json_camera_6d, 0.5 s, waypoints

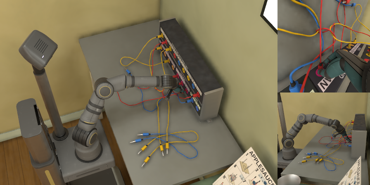R 244 -7 1973, 79 40 47, -33 -37 87, 3, tips 11 29 104, 13 51 105, 6 38 53. Base. Camera 1580, -2 -64 -77
{"arm": {"position": [0.244, -0.007, 1.973], "rotation": [-0.525, 0.836, 0.161, -0.329, -0.373, 0.868], "gripper": 0.003, "thumb": [0.011, 0.029, 0.104], "index": [0.013, 0.051, 0.105], "middle": [0.006, 0.038, 0.053]}, "base": [0.000, 0.000, 0.000]}

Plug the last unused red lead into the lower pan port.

{"arm": {"position": [0.243, -0.007, 1.973], "rotation": [-0.524, 0.836, 0.161, -0.328, -0.373, 0.868], "gripper": 0.018, "thumb": [0.013, 0.016, 0.104], "index": [0.013, 0.061, 0.106], "middle": [0.006, 0.039, 0.056]}, "base": [0.000, 0.000, 0.000]}
